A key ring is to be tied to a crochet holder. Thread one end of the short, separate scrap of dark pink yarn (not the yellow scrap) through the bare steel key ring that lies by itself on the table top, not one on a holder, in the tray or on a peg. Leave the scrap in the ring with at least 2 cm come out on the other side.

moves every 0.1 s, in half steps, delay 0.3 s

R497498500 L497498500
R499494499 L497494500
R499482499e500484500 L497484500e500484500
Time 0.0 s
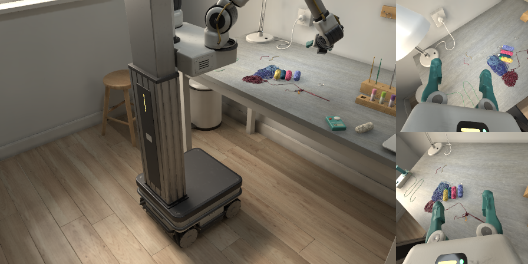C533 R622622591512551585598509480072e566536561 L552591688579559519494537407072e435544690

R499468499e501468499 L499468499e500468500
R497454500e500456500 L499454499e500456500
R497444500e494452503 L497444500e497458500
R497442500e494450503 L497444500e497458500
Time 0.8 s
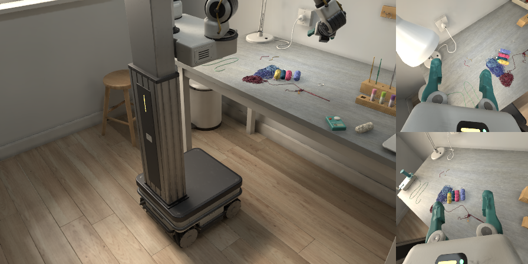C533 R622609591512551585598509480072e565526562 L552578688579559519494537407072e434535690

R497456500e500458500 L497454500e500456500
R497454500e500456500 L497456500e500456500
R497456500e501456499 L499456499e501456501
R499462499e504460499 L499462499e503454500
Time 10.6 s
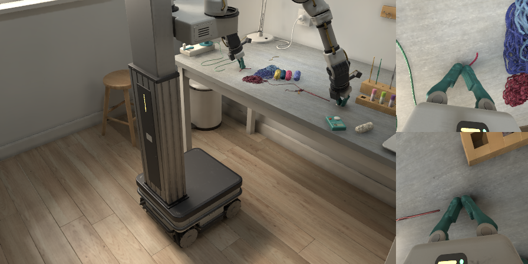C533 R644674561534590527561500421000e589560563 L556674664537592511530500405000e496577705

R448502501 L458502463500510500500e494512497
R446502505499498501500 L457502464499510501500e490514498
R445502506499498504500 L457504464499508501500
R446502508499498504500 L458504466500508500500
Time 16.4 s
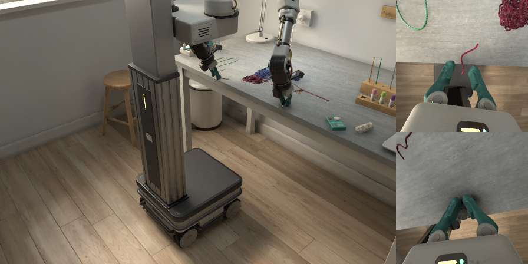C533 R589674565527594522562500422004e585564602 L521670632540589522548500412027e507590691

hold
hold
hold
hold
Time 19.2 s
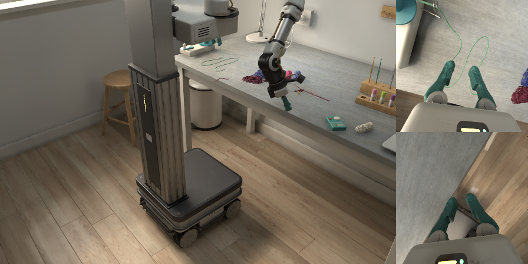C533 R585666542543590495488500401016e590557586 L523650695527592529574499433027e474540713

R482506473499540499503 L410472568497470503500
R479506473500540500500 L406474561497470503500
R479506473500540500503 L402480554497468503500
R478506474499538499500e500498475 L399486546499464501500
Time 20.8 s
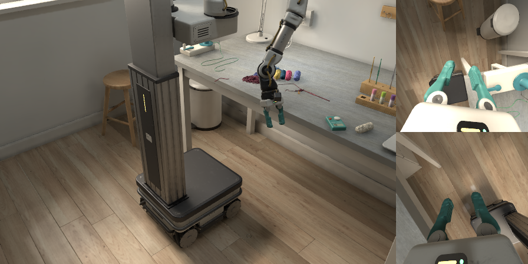C533 R570672521516589457406500466035e590557569 L442642728491594533596500527027e432518692

L402522451501464501500e452520454
R500500500 L410520457501468501500e461520460
L424518462501472501500
L445512473501480501500
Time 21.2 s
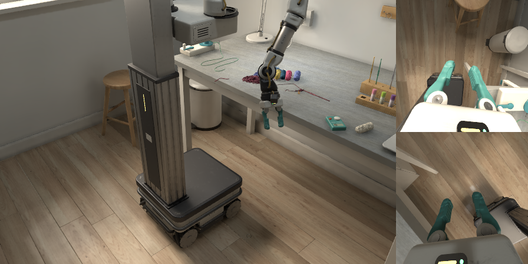C533 R568672519511588455403500477038e589557567 L421646720482593531586500551027e419523682

L463508483501486501500
L482502490
L494500497
hold
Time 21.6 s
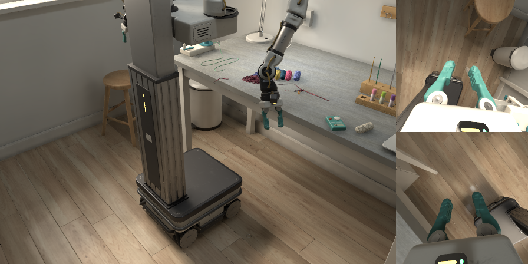C533 R568672519511588454403500477038e590557567 L405650712476593528575500567027e412527675

hold
hold
hold
hold
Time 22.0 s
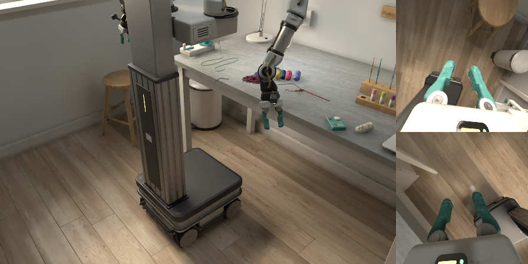C533 R568672519511588454403500477038e590557567 L403650711475593527573500569027e411527674

R503500500 L503500500
R503502500
hold
hold
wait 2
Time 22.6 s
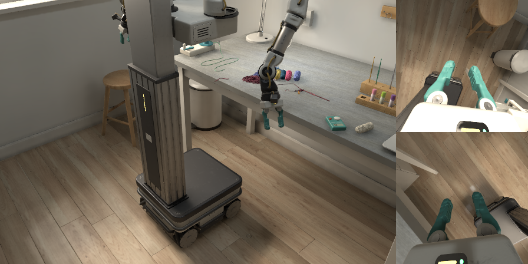C533 R568672519511588454403500477038e590558567 L403650711475593527573500569027e411527674

R493504499500506500500e497500486
R480510497500518497500e493498462
R465518495500530494500e485504436
R453522495499542493500e475508418
R443524497499554493500e464508403
R436526501497562494500e450508392
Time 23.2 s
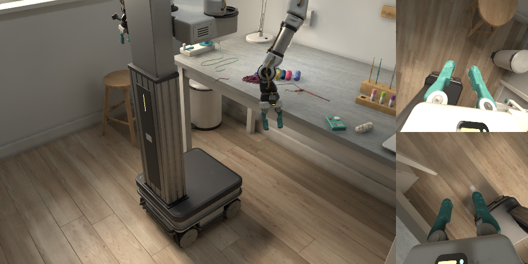C533 R566673518509588454402501482038e589558564 L403650711474593527573500569027e411527674

R432524508497568497500e438510390
R433518515500570500500e428508397
R442514521503570503500e418506404
R452510525507564504500e417506418
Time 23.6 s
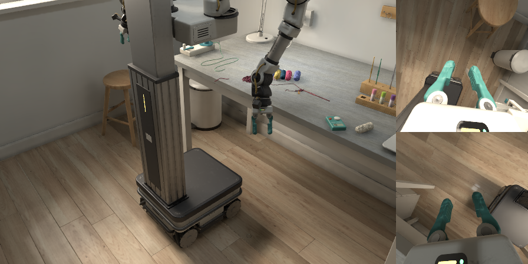C533 R555679518497587451402506517038e582559546 L403651711475593527573500569027e411528674

R463508525507556504500e426502436
R473502521507544504500e438504454
R486500514506530503500e456498470
R494500508504516501500e478500486
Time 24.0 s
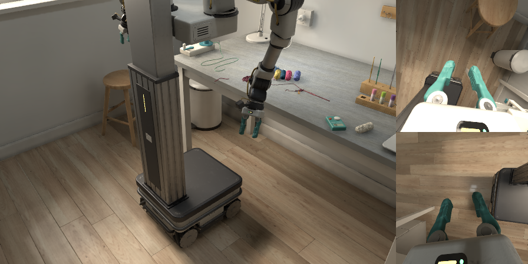C533 R543682521473587459421504561038e567561526 L403650711475593527573500569027e411528674

hold
hold
hold
R500502500 L501500501
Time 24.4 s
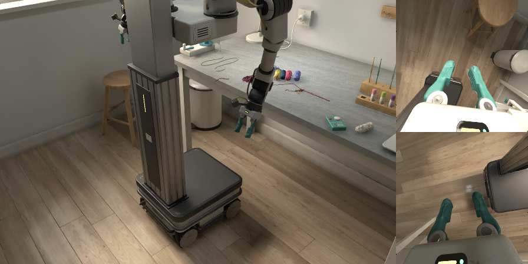C533 R539682525463588470437500578038e558561519 L403651711475593527573500569027e411528674

R500508500e500508500 L501506501e501506501
R501516501e499516499 L501516501e501516501
R501526501e499526499 L501526501e501526501
R501534501e500534500 L501534501e500534500
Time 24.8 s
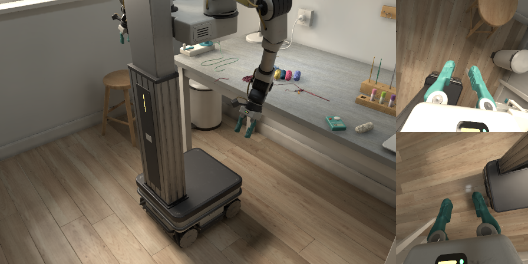C533 R539683525463588471438500578038e557561519 L403651711475593527573500569027e411528674

R500544500e501542501 L501544501e499544501
R500552500e501550501 L501552499e496554501
R500548500e501548501 L501550499e497550500
R503546500e500546500 L500546500e499548499
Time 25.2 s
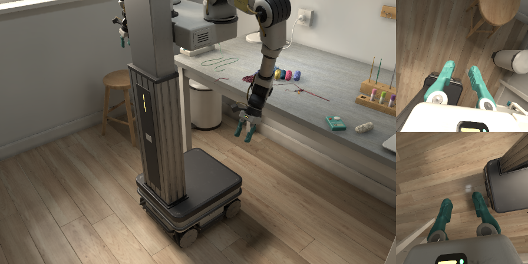C533 R539689525463588471438500578038e557566519 L403657711475593527573500569027e411532675

R503544500e500544500 L501542501e500544500
R503544500e500544500 L501542501e500544500
R500544500e500544500 L501544501e500546500
R501544501e500544500 L500546500e500546500
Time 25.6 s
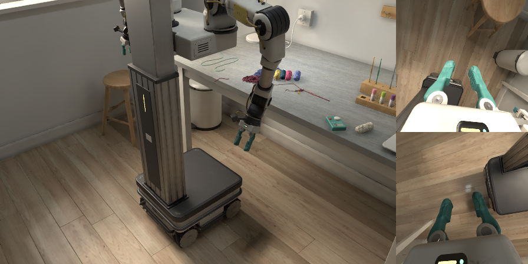C533 R539699525463588471438500578038e558576519 L403667711475593527573500569027e411543675

R501542501e500542500 L500542500e500542500
R501540501e500540500 L501540501e500540500
R500538500e500538500 L501538501e500540500
R500540500e500540500 L501540501e500540500
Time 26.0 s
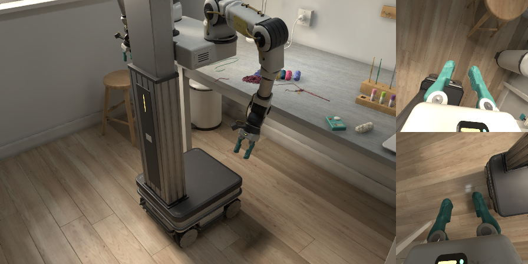C533 R539708525463588471438500578038e558586519 L403676711475593527573500569027e411552675

R500540500e500540500 L500538500e500540500
R501540501e500540500 L500538500e500540500
R501538501e500538500 L500538500e500540500
R501538501e500538500 L501540501e500540500
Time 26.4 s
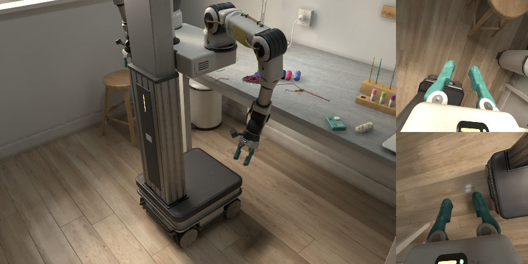C533 R539716525463588471438500578038e558594519 L403685711475593527573500569027e411560675

R500538500e500538500 L501538501e501540499
R500544500e500542500 L501542501e500544500
R500542500e500542500 L501542499e500542500
R501540501e500540500 L500540500e500540500
